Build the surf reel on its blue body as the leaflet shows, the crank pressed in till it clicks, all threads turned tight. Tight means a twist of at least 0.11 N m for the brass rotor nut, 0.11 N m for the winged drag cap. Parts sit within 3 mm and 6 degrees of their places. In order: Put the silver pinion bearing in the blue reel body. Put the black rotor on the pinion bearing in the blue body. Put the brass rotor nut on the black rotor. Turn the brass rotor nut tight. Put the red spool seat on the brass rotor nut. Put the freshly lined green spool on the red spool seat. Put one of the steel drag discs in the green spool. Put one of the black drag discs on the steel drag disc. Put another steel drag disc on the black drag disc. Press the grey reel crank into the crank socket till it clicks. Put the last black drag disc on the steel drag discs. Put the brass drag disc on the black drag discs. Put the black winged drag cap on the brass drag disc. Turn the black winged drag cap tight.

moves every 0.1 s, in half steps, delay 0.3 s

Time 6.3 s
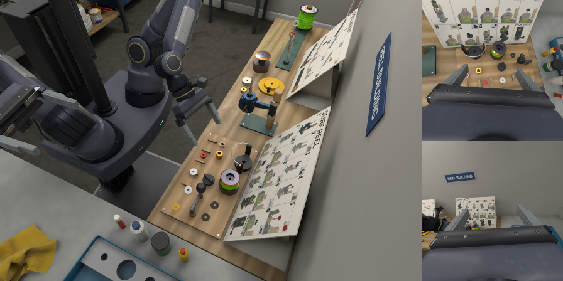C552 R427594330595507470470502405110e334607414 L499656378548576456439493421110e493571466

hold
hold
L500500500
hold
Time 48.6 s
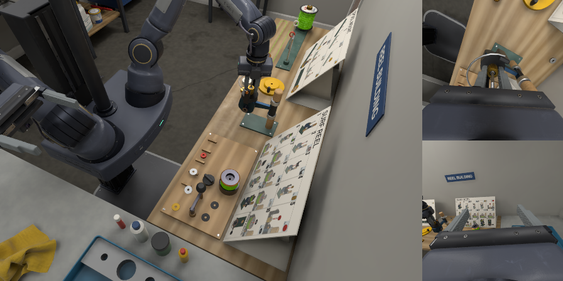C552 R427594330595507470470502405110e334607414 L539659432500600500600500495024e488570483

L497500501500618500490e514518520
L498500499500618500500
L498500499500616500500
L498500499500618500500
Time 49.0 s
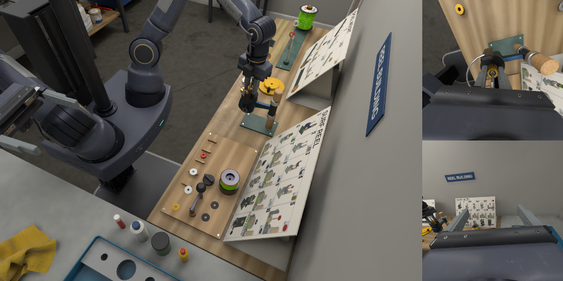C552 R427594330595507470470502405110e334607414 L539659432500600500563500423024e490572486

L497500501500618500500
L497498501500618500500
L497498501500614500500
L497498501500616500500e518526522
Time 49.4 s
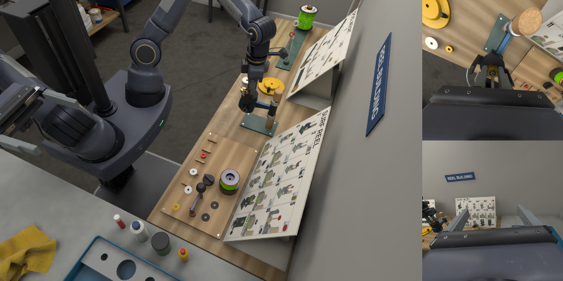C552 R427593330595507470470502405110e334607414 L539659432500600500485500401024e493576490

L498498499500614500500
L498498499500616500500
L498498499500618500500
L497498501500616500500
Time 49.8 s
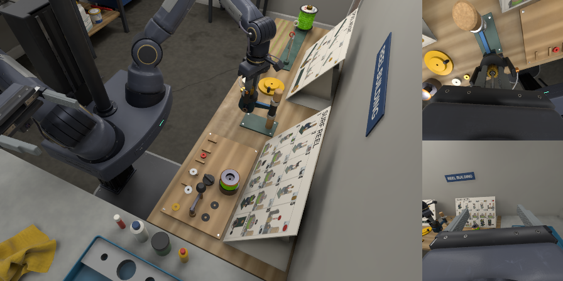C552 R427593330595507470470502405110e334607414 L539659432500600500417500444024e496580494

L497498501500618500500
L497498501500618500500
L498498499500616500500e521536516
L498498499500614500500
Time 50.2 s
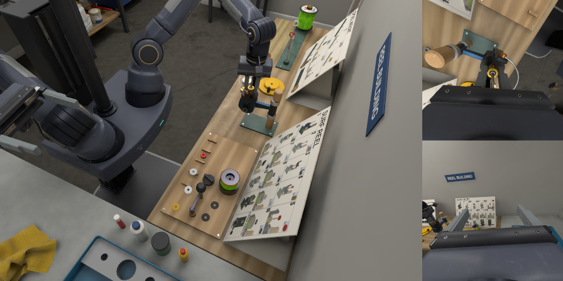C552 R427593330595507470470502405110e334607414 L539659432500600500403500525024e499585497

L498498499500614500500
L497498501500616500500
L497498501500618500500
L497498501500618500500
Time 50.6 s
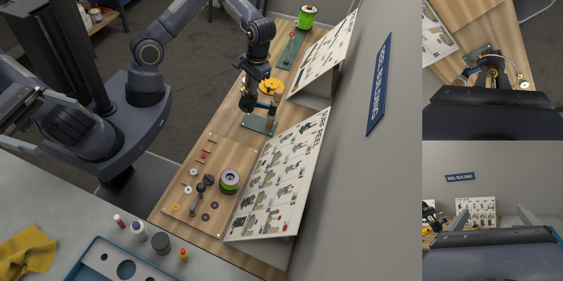C552 R427593330595507470470502405110e334607414 L539659432500600500453500588024e503592500

L497498501500616500500e518538508
L498498499500610500500
L498498499500570500500
L497498501500526500500
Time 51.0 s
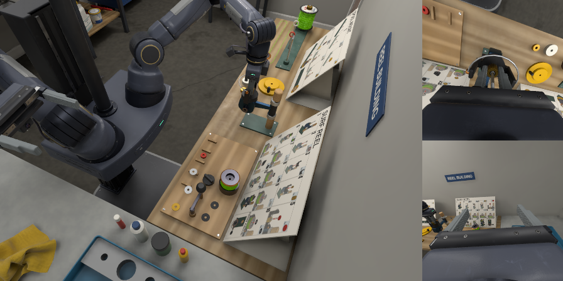C552 R427594330595507470470502405110e334607414 L539659432500600500535500594024e506599503

hold
hold
L498498499500498500510
L500498500500488500500
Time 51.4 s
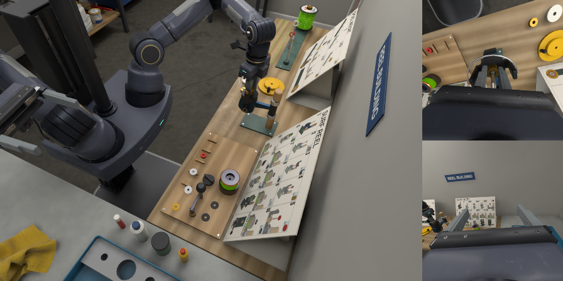C552 R427593330595507470470502405110e334607414 L539659432500600500570500571024e508604504

L500498500500452500500
L500498500500416500500
L498498499500396500500
L498498499500390500500e486472492
L498498499500392500500
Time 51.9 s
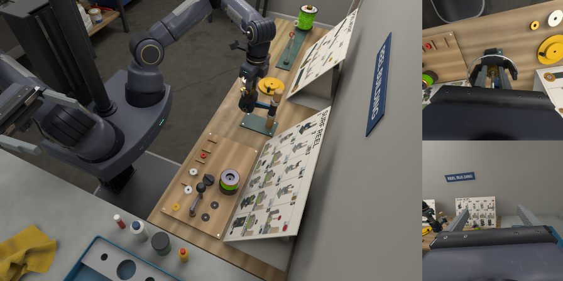C552 R427593330595507470470502405110e334607414 L539659432500600500560500580031e508602503

L500498500500392500500
L498498499500392500500
L498498499500394500500
L498498499500392500500
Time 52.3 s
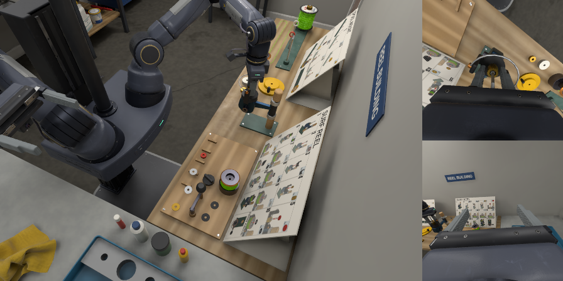C552 R427594330595507470470502405110e334608414 L539659432500600500488500599034e505596502

L500498500500392500500
L498500499498390499500e485476489
L498500499498390499500
L497500501500392500500
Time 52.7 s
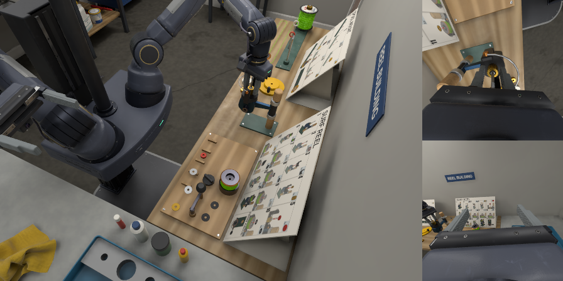C552 R427593330595507470470502405110e334607414 L539659432500600500422499563034e501589499

L500498500500394500500
L500498500500392500500
L500498500500392500500
L498498499500390500500
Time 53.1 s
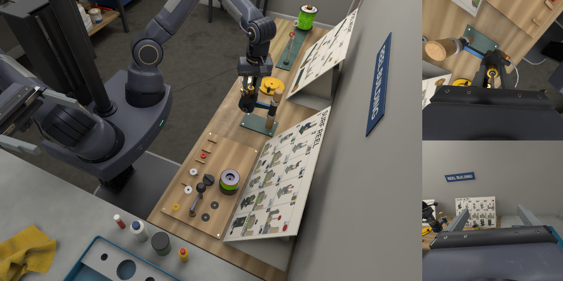C552 R427593330595507470470502405110e334607414 L539659432500600500401500489034e498584496

L498498499500394500500
L500498500500392500500e492484486
L500500500502392501500
L498500499500390500500
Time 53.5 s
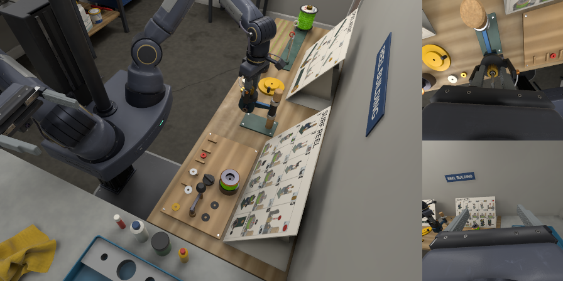C552 R427593330595507470470502405110e334607414 L539659432500600500437500422034e495579492

L498500499500392500500
L497498501500392500500
L500498500500394500500
L500498500500392500500
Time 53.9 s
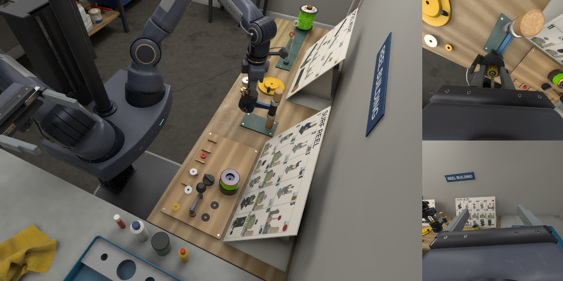C552 R427593330595507470470502405110e334607414 L539659432499600500499500400034e493575489

L500498500502392501500
L500500500502394501500
L500500500500400500483e493494492
L497500501500438500500
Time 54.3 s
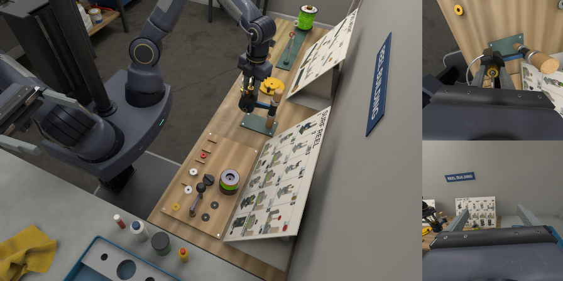C552 R427593330595507470470502405110e334607414 L539659432500600500570500429034e490572486

L497498501500486500500
L498498499500546500500
L500500500500590500500
L500500500500612500500
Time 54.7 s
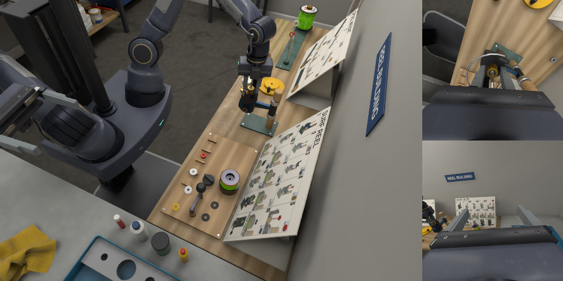C552 R427594330595507470470502405110e334607414 L539659432500600500600500493034e489571484

L500500500500616500500
L500500500500616500500
L500500500500618500490
L500500500500618500500e513518521
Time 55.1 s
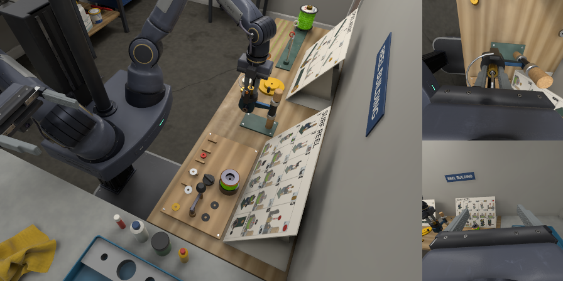C552 R427593330595507470470502405110e334607414 L539659432500600500585500447024e490572485

L500500500500616500500
L500500500500616500500
L498500499500616500500
L498500499500614500500
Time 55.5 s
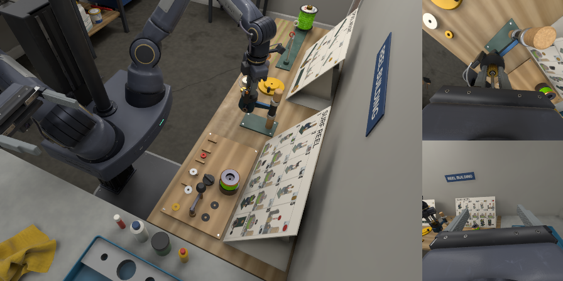C552 R427593330595507470470502405110e334607414 L539659432500600500527500404024e492575489

L498500499500616500500
L498500499500616500500e518528522
L500500500499618502500
L500500500499616502500
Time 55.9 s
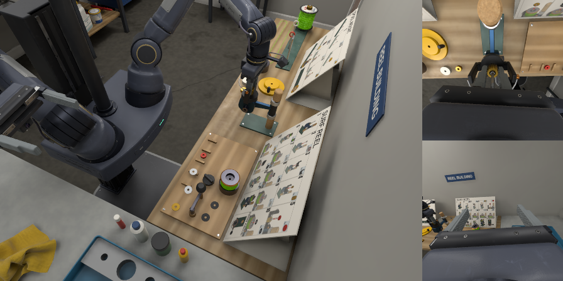C552 R427593330595507470470502405110e334607414 L539659432500600500438500421024e495579492

L500500500500618500500
L498500499500614500500
L498500499499616502500
L498500499499616502500
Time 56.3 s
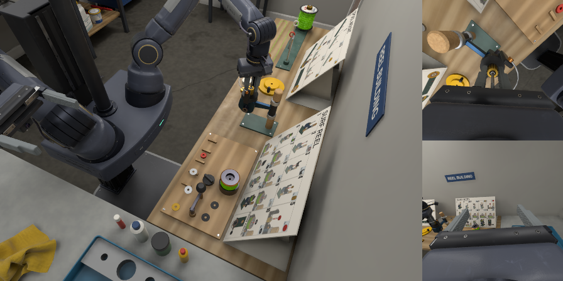C552 R427593330595507470470502405110e334607414 L539659432500600500401500484024e499584496

L498500499500616500500e521538516
L500500500500616500500
L500500500499616502500
L498500499500616500500
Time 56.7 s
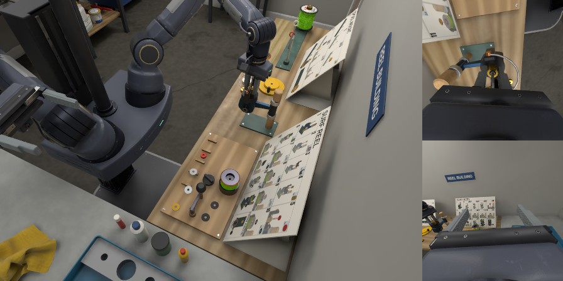C552 R427593330595507470470502405110e334607414 L539659432500600500428500570024e502590499

L498500499500618500500
L500500500500618500500
L500500500500608500500
L500500500500568500500
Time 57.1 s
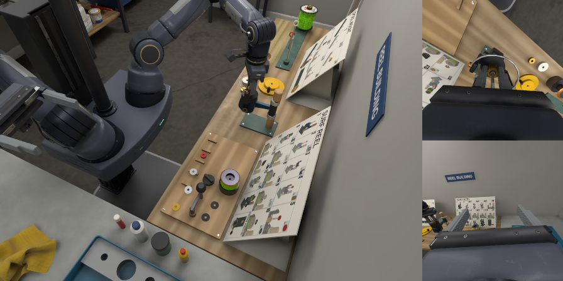C552 R427593330595507470470502405110e334607414 L539659432500600500504500600024e505597502

hold
hold
L498500499500500500500
L500500500500500500510
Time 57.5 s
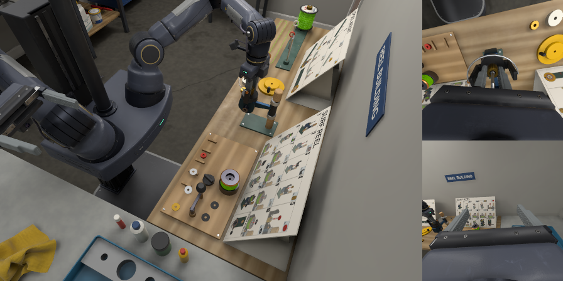C552 R427593330595507470470502405110e334607414 L539659432500600500566500575024e508603503

L500500500500498500509
L500500500500488500500e502504501
L498498499500450500500
L498498499500410500500
L498498499500390500500
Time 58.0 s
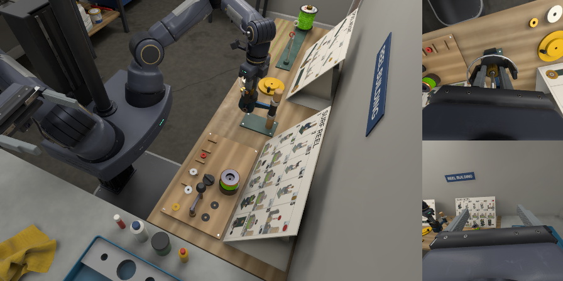C552 R427593330595507470470502405110e334607414 L539659432500600500569500572028e508603503

L498498499500388500500
L498498499500386500500
L498498499500384500500e484472491
L500500500500384500500
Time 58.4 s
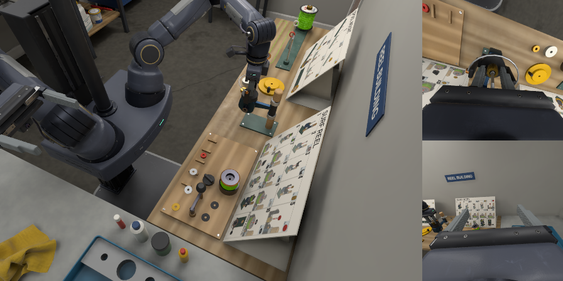C552 R427593330595507470470502405110e334607414 L539660432500600500513500599033e506599502

L500500500500384500500
L500498500500384500500
L498498499500386500500
L497498501500384500500
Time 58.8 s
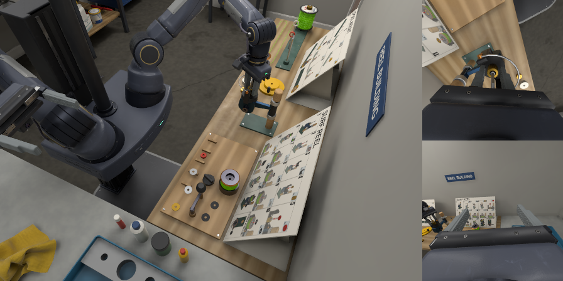C552 R427593330595507470470502405110e334608414 L539660432500600500436500577033e503592500

L497498501500384500500
L498500499500384500500e486476488
L498500499500384500500
L500500500501386498500
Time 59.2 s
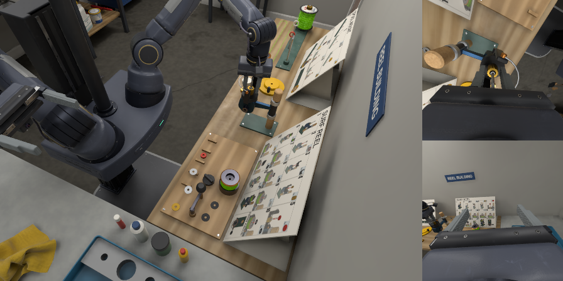C552 R427593330595507470470502405110e334607414 L539659432499600500400499504033e499585497

L500498500501388498500
L500498500500386500500
L500498500500384500500
L498498499500384500500
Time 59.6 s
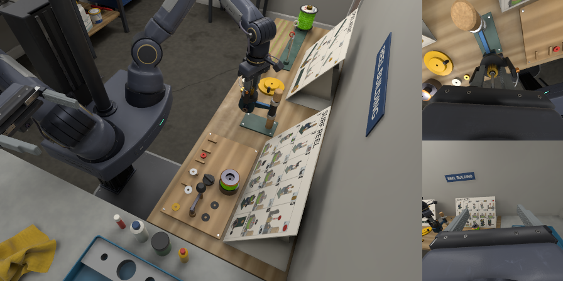C552 R427593330595507470470502405110e334607414 L539660432500600500423500437033e496580494

L498498499500386500500
L500500500500386500500e491488488
L500500500500392500483
L500500500500434500500
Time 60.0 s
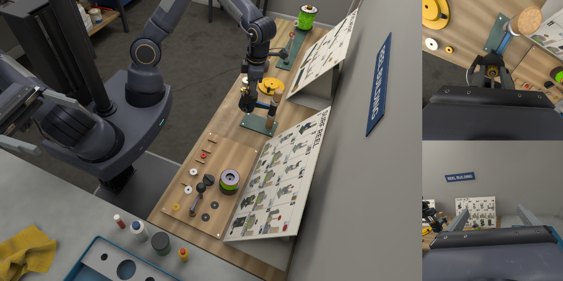C552 R427593330595507470470502405110e334607414 L539659432500600500505500400033e493576490

L498498499500486500500
L497498501500540500500
L500500500500578500500
L500500500501596498500
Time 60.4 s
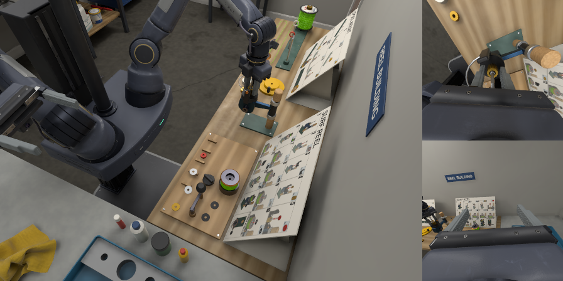C552 R427593330595507470470502405110e334607414 L539660432500600500561500420033e491573487

L500500500500600500500
L500500500500602500500
L500500500500598500490e512520519
L500500500500600500500
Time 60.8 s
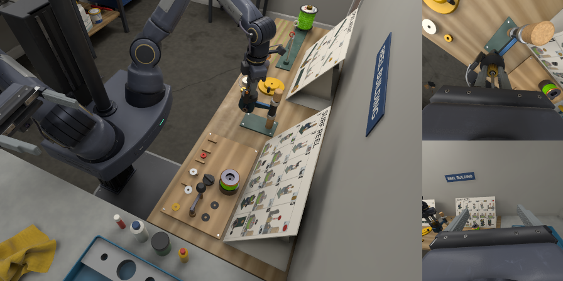C552 R427593330595507470470502405110e334607414 L539659432500600500510500400024e492575489

L500500500500600500500
L500500500500600500500
L500500500498598499500
L500500500498582499500
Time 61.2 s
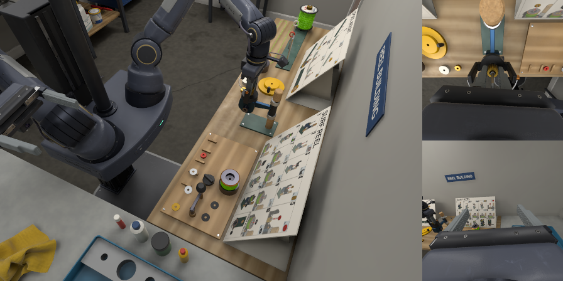C552 R427593330595507470470502405110e334607414 L539660432500600500441500419024e495579492

L500500500500572500500
L498500499500562500500
L498500499500560500500e511518513
L498500499500562500500
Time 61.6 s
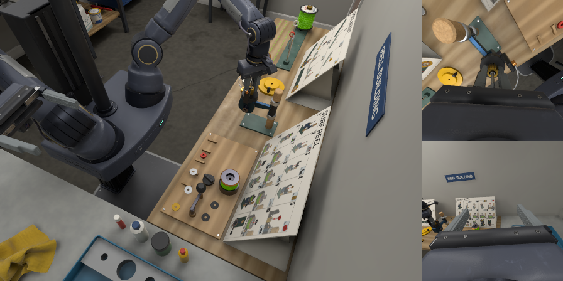C552 R427593330595507470470502405110e334607414 L539660432500600500404500471024e497582495

L498500499500562500500
L498500499500562500500
L498500499500562500500
L498500499500560500500
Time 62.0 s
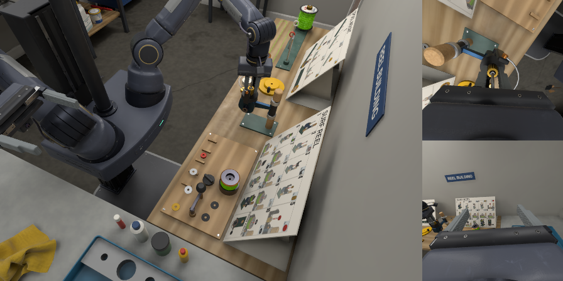C552 R427593330595507470470502405110e334607414 L539660432500600500400500509024e499585497

L498500499500562500500
L500500500500564500500
L500500500500560500500
L498500499500538500500
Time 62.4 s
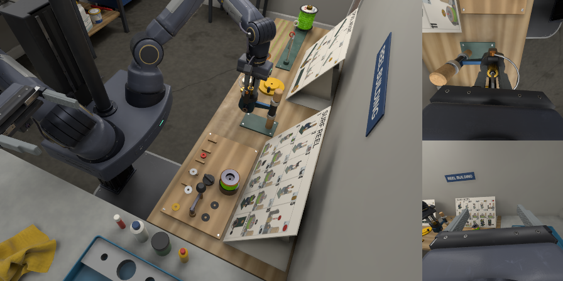C552 R427593330595507470470502405110e334607414 L539660432500600500416500555024e501588499

L498500499
hold
hold
L500500500500498500510
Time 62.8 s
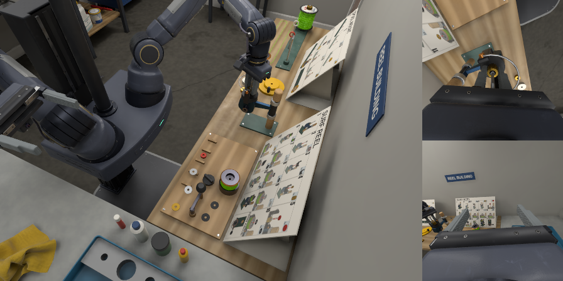C552 R427593330595507470470502405110e334607414 L539660432500600500439500579024e502591500

L500500500500490500500
L500500500500458500500
L498500499500424500500e492484493
L498500499500406500500
L498498499500402500500
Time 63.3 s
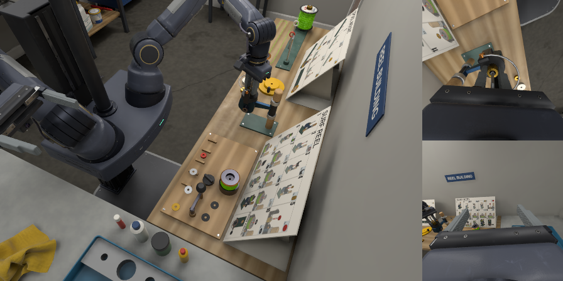C552 R427593330595507470470502405110e334607414 L539660432500600500435500576024e502591500

L500498500500402500500
L500498500500402500500
L500498500500404500500
L498498499500404500500
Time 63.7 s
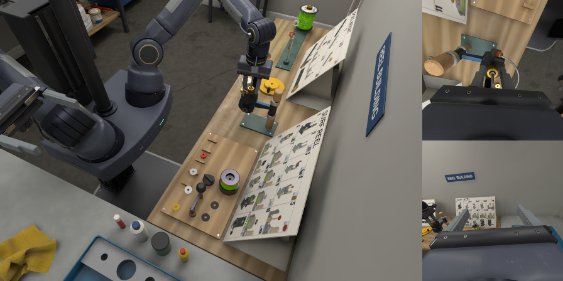C552 R427593330595507470470502405110e334607414 L539660432500600500404500528034e500587498

L498500499500402500500
L498500499500410500483e490486490
L500498500501444498500
L500498500500484500500
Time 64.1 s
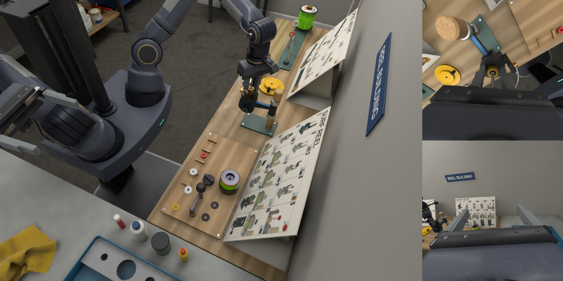C552 R427593330595507470470502405110e334607414 L539660432499600500413500451034e497582495

L500500500500522500500
L497500501500546500500
L497500501500558500500
L497500501500560500500
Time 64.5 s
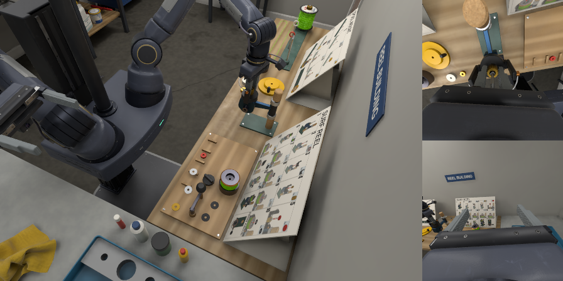C552 R427593330595507470470502405110e334607414 L539660432500600500431500427024e496580493

L499500502500560500490
L500500500500560500500
L500500500500562500500
L500500500500560500500
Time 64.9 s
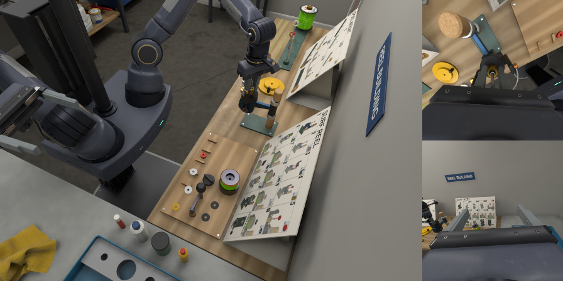C552 R427593330595507470470502405110e334607414 L539660432500600500409500459025e497581494

L500500500500560500500
L498502499500560500500e512520511
L498502499500562500500
L500502500500556500500
